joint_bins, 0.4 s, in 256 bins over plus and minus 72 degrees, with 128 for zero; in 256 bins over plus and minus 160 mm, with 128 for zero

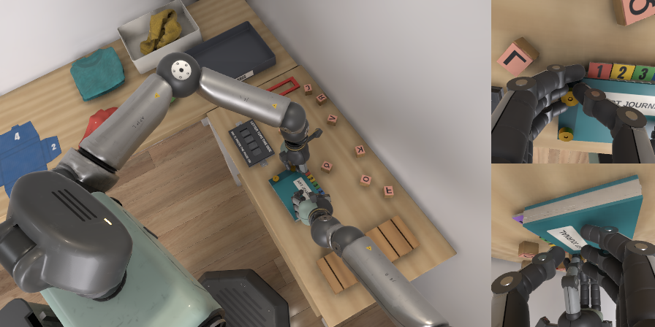R joints 80 46 -114 117 -19 -24 -6, 506 -37 855, 39 55 -74, -82 57 -1, 16, tips 0 -18 145, 23 17 147, 0 16 146, -23 16 147. L joints 98 8 -127 79 -56 14 -123, 573 66 840, 0 1 -100, -28 -96 -1, 4, tips 0 9 144, 23 2 142, 0 -13 146, -23 -12 146. Torso joints 747. Base. Camera 191 -289 1892, 24 41 -88, 68 -72 -15

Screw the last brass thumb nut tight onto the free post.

128 128 128 128 128 128 128 32 128 128 128 128 128 128 128 128 128 128 128 128 134 123 117 130 139 134 79 0 128 132 131 128 128 128 128 126 129 128 125 129 128 128 128 128
